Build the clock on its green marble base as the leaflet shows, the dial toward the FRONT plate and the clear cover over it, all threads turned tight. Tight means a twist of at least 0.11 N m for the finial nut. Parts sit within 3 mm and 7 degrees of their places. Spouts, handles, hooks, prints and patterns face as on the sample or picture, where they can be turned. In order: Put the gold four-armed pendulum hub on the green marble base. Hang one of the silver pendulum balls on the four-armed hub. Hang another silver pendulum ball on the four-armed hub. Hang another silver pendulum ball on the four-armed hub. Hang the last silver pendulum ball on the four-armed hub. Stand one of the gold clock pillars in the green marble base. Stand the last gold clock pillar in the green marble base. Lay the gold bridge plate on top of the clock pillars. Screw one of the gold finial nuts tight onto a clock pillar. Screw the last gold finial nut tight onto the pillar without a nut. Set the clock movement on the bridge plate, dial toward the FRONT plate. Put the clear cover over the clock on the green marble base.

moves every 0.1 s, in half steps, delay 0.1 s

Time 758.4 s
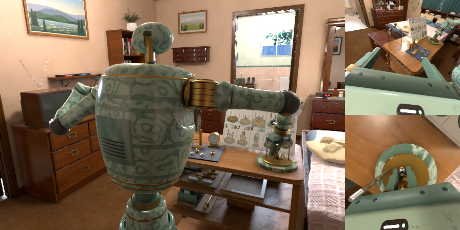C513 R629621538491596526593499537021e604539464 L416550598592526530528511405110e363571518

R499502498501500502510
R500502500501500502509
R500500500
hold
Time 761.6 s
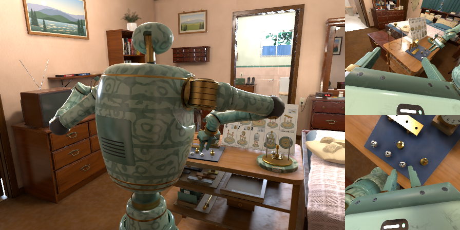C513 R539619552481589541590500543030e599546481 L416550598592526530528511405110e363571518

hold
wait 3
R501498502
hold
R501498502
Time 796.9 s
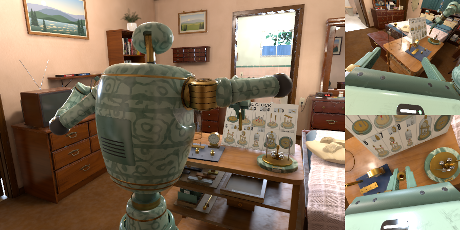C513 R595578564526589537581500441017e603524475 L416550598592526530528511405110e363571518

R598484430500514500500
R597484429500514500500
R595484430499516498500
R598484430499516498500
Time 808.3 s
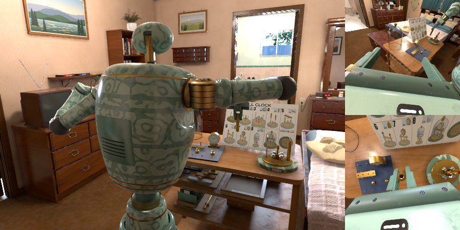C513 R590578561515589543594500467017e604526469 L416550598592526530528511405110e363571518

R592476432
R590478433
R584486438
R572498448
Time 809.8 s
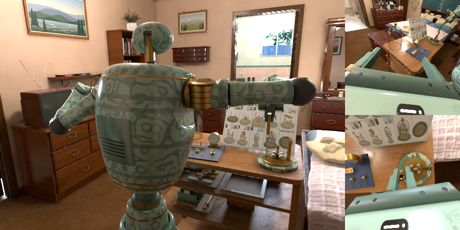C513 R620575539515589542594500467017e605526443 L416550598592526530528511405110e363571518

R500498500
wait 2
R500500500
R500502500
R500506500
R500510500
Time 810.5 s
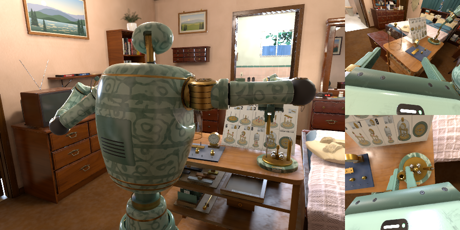C513 R620576539515589542594500467017e605526443 L416550598592526530528511405110e363571518

R499510498
R499510498
hold
hold
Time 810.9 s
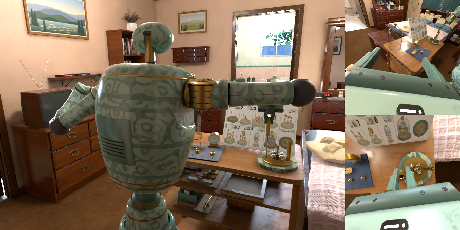C513 R620578539515589542594500467017e605527443 L416550598592526530528511405110e363571518

hold
R500510500
R500524500
R499548498
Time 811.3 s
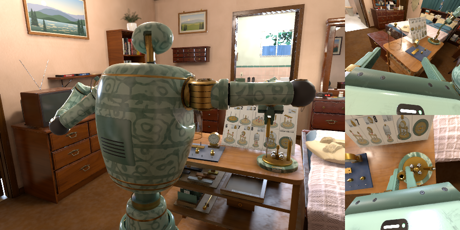C513 R620580539515589542594500467017e605527444 L416550598592526530528511405110e363571518

R499568498
R499584498
R500588500
R500580500
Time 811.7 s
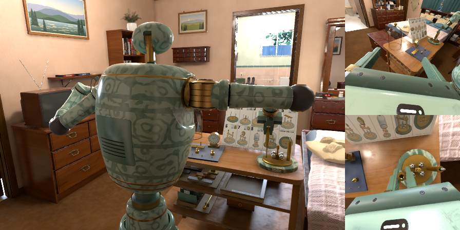C513 R620595539515589542594500467017e605531445 L416550598592526530528511405110e363571518

R499566498
R499544498
R499524498
hold
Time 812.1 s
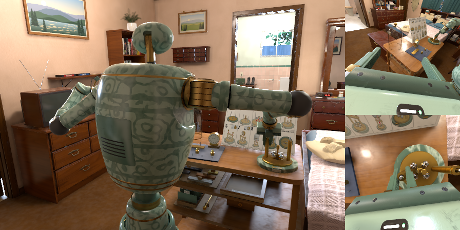C513 R620607539515589542594500467017e605537447 L416550598592526530528511405110e363571518

R499502498
hold
hold
R500500500
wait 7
R500500500500500500531
hold
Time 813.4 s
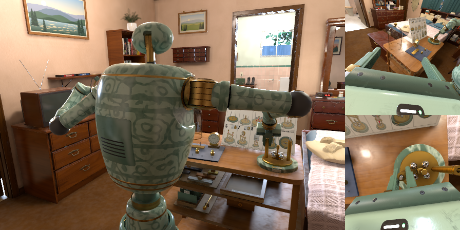C513 R620608539515589542594500467026e605537447 L416550598592526530528511405110e363571518

hold
hold
R500496500
R500486500
R499472498
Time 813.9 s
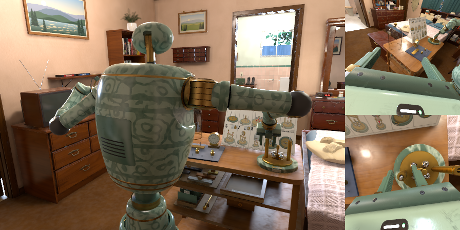C513 R620608539515589542594500467048e605537447 L416550598592526530528511405110e363571518

R499446498
R497422499
R488406507498494501500
R473408514494484501500
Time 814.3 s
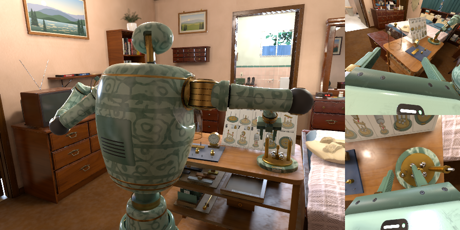C513 R620595539515589542594500467048e605532445 L416550598592526530528511405110e363571518

R449432528492474502500
R429464537489466502500
R417490544489462502500
R414504544489462502500e500490563
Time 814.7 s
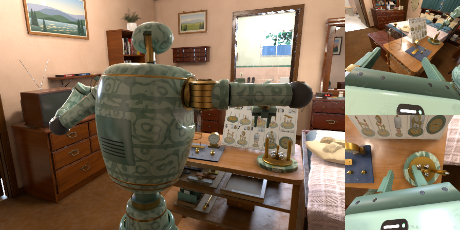C513 R611583544508591540599499483048e605529450 L416550598592526530528511405110e363571518

R414516544488462500500
R416522543488462500500
R418528542488462500500
R419530541490462499500
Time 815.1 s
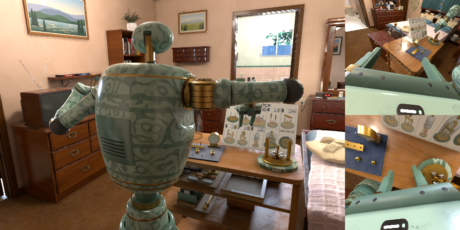C513 R593586554497595532599499511048e605528464 L416550598592526530528511405110e363571518

R421532540489462497500
R421532540489464497500
R421534540491464496500
R423534539490462494500
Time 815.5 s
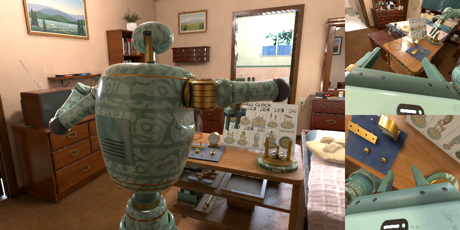C513 R576593562491597523593500537048e601529481 L416550598592526530528511405110e363571518

R423534539491462493500
R424534540491462493500
R424534540491464493500
R424534540493464492500
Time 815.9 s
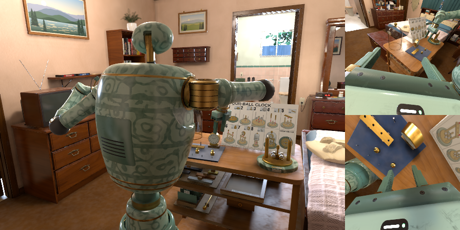C513 R560600571491599513579499561048e592531498 L416550598592526530528511405110e363571518

R424534540493462492500
R424534540493462492500
R424534540495462491500
R427536538497464490500
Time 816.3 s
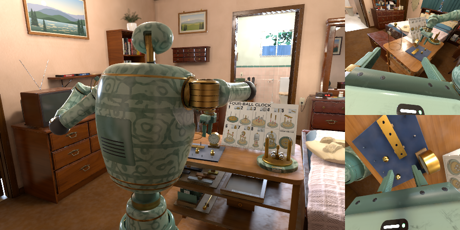C513 R545608579493600505560500580048e578534513 L416550598592526530528511405110e363571518

R435540536497468490500
R444542531498474492500
R464538521500484496500
R483528510501492497500
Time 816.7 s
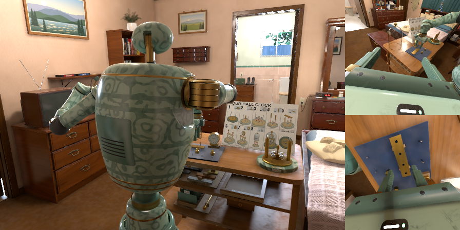C513 R531616587499600501540500592048e561539524 L416550598592526530528511405110e363571518

R497514502
hold
hold
hold
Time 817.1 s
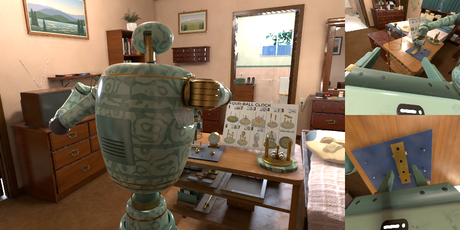C513 R529620588501600501537499593048e557541526 L416550598592526530528511405110e363571518

hold
hold
R502500499
hold
R502500499
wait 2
R500506500
R502516499
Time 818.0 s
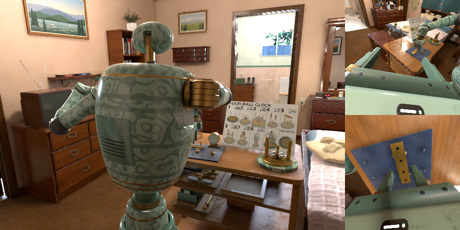C513 R529620588500600501537499593048e557541525 L416550598592526530528511405110e363571518

R502530499
R500538500
R499534498
R499522498
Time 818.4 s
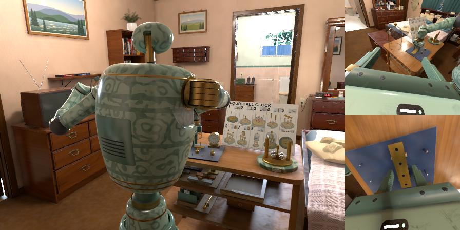C513 R529626588500600501537499593048e555545525 L416550598592526530528511405110e363571518

R500510500
hold
hold
hold
R501500497500500500460
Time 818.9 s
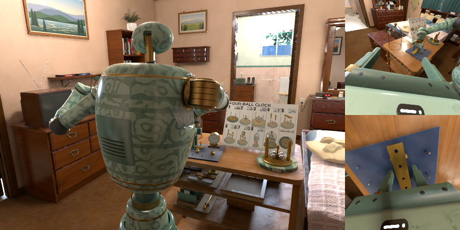C513 R529628588500600501537499593048e554547525 L416550598592526530528511405110e363571518

R501500497500500500460
R502500499500500500469
hold
R500492500
R500482500
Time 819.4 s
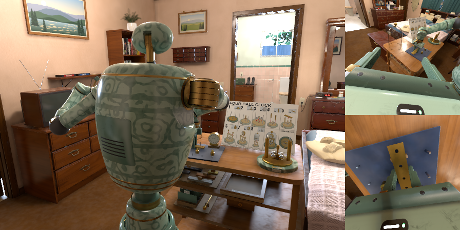C513 R529628588500600501537499593031e554547525 L416550598592526530528511405110e363571518

R507460496
R522438487
R544426476
R566428463
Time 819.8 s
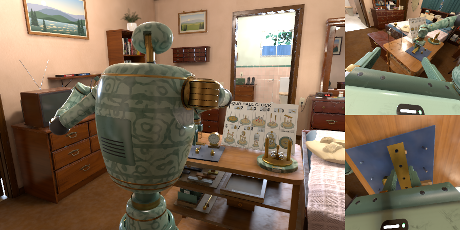C513 R531621587501600501537499593031e559542525 L416551598592526530528511405110e363571518

R582438454
R592448448498502501500
R596456446
R598462446
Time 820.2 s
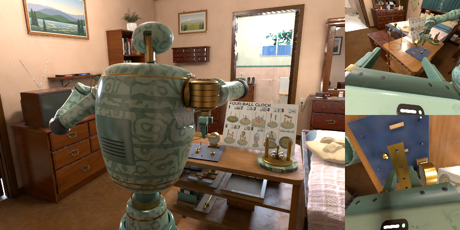C513 R546609579500600501537499593031e576531516 L416550598592526530528511405110e363571518

R600464445
R602466444
R600468445500502500500
R599470444
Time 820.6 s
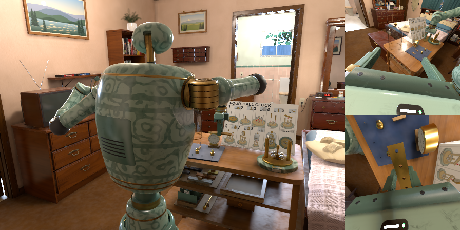C513 R567601568500600501537499593031e590525501 L416550598592526530528511405110e363571518

R599468444
R598468446
R598470446497502499500
R598470446
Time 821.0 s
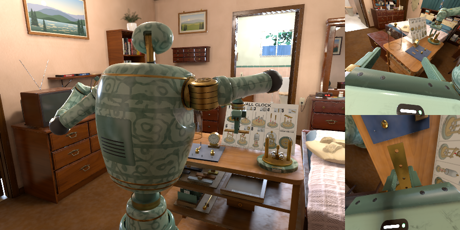C513 R588595556500600501538499592031e598521486 L416550598592526530528511405110e363571518

R598468446
R597470445
R599474444500502500500
R600482445
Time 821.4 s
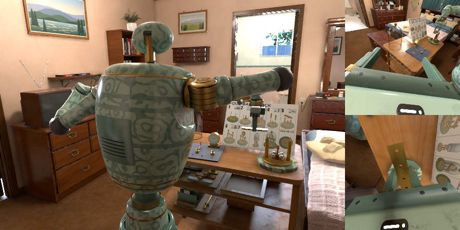C513 R608589545500600500539499592031e602518474 L416550598592526530528511405110e363571518

R595494449
R584514453
R560526467
R532530483
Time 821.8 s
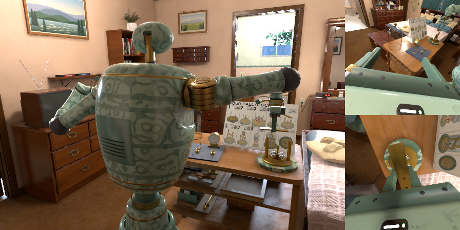C513 R627588534500600500540500592031e604519466 L416550598592526530528511405110e363571518

R510522494
hold
hold
hold
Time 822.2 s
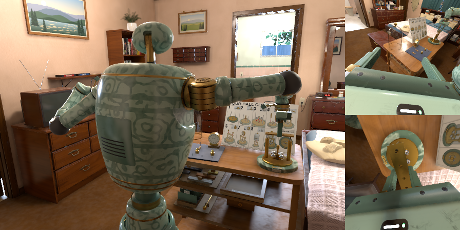C513 R632593531500600500540500592031e604521466 L416550598592526530528511405110e363571518

hold
hold
R498498501
hold
R497498499
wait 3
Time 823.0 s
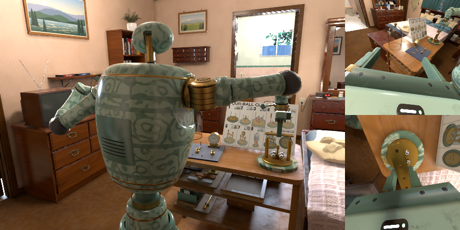C513 R631593532500600500540500592031e604521466 L416550598592526530528511405110e363571518

R500500500
hold
R498504501
R498506501
R499510498
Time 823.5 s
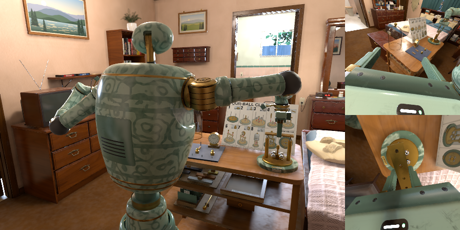C513 R631594532500600500540500592031e604521466 L416550598592526530528511405110e363571518

R499510498
R499510498
R500508500
R500510500
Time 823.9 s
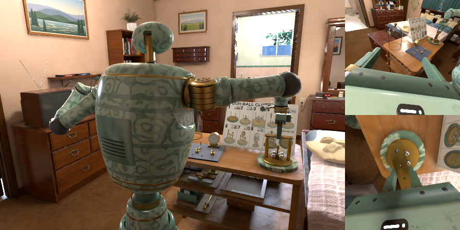C513 R631596532500600500540500592031e604523466 L416550598592526530528511405110e363571518

R500510500
R500510500
R500508500
hold
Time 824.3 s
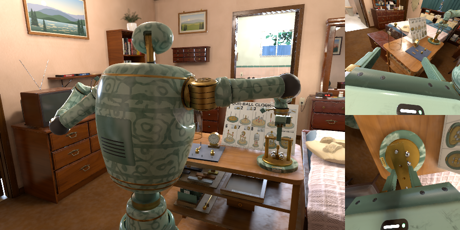C513 R631599532500600500540500592031e604524467 L416550598592526530528511405110e363571518

R499500498
hold
hold
R499502498500500500511
hold
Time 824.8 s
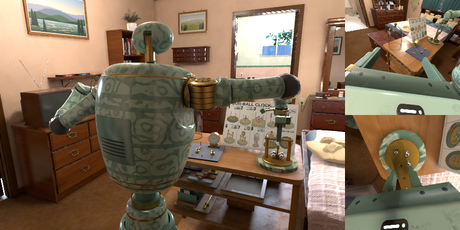C513 R631599532501600500540499592031e604524467 L416550598592526530528511405110e363571518

hold
hold
R500494500
R500484500
R494470501
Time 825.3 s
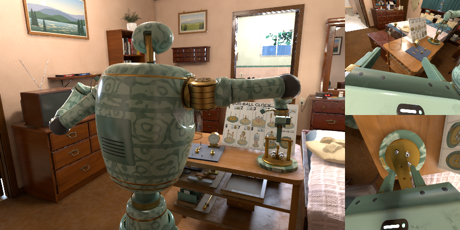C513 R631599532501600500540499592042e604524467 L416550598592526530528511405110e363571518

R479454508500498500500
R458452515500496500500
R427470527500492500500
R403494536500488500500
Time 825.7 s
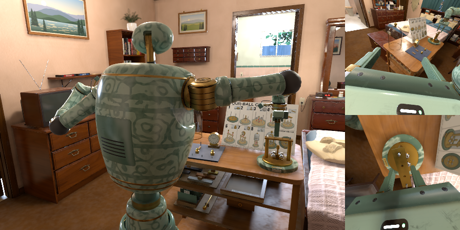C513 R627591533501600501538499592042e604520466 L416550598592526530528511405110e363571518

R392516541500486500500
R393528540498488501500
R393534540499488503500
R395536539501486502500
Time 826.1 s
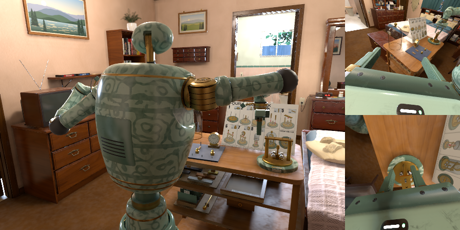C513 R606593541501600500530500595042e603520471 L416550598592526530528511405110e363571518

R394538537500486500500
R395538539500488500500
R395538539501488502500
R395540539501486502500
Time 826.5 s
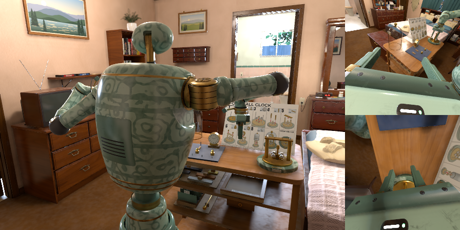C513 R585601550501600500521500598042e600523483 L416550598592526530528511405110e363571518

R397540538501486502500
R400542538503488501500
R410544532503490501500
R429544526500492500500
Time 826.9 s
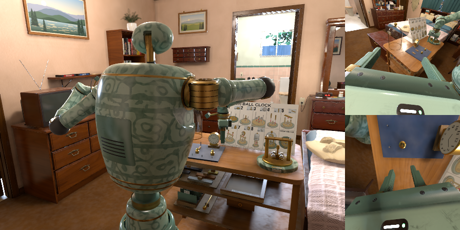C513 R563610558500600500512500599042e593529497 L416550598592526530528511405110e363571518

R458538515500494500500
R481528507
R494514501
hold
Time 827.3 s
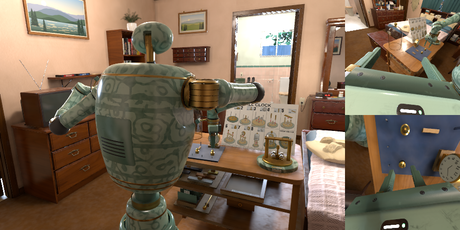C513 R553618562500600500508500600042e587535504 L416551598592526530528511405110e363571518

hold
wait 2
R502500499
R503500498
hold
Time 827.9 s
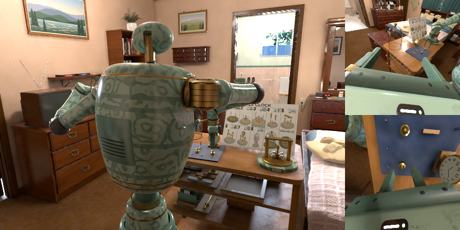C513 R553619562500600501508499600042e587535504 L416550598592526530528511405110e363571518

hold
hold
R499508498
R501520497
R501538497
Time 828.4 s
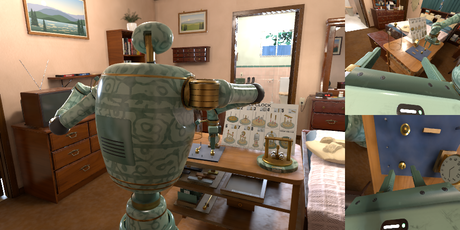C513 R553620562500600501508499600042e587536504 L416550598592526530528511405110e363571518

R501548497
R499544498
R500530500
R500514500
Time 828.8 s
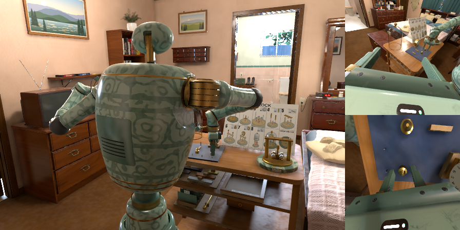C513 R553628562500600500508500600042e586541505 L416550598592526530528511405110e363571518

R500504500
hold
hold
R499498498500500500460
R499498498500500500460
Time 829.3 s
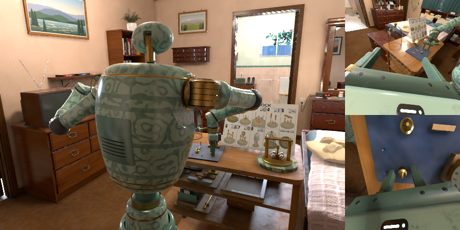C513 R553630562500600501508499600042e585542505 L416550598592526530528511405110e363571518

R500500500500500500460
hold
R500494500
R500482500
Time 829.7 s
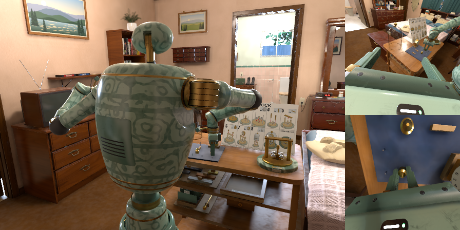C513 R553630562500600500508500600021e585542505 L416550598592526530528511405110e363571518

R510464497
R526444489
R549436480
R573434473
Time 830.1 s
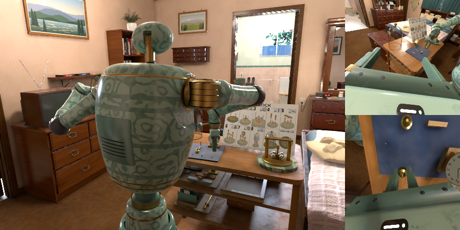C513 R556621560500600501508499600021e588538503 L416550598592526530528511405110e363571518

R587440467
R593446464
R594450463
R594450463
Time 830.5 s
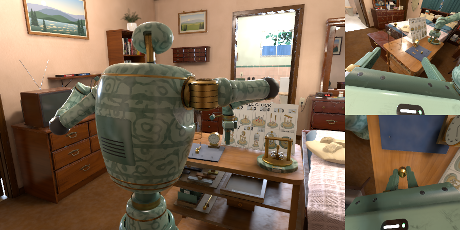C513 R574609553500600501508499600021e596529491 L416550598592526530528511405110e363571518

R594450463
R594448463
R597448464
R595450465
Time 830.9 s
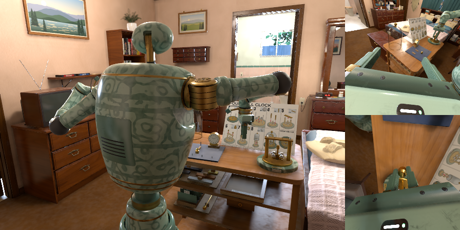C513 R594599546500600501508499600021e602522478 L416550598592526530528511405110e363571518

R595452465
R596452462
R598456461
R599460463
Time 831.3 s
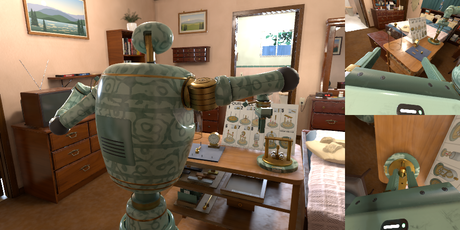C513 R617588537500600501508499600021e604517467 L416550598592526530528511405110e363571518

R599470463
R602478461
R593500464
R574528472
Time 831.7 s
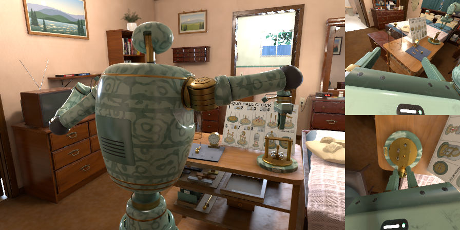C513 R635583530500600501508499600021e604516464 L416550598592526530528511405110e363571518

R550542482
R525538492
R506524499
hold
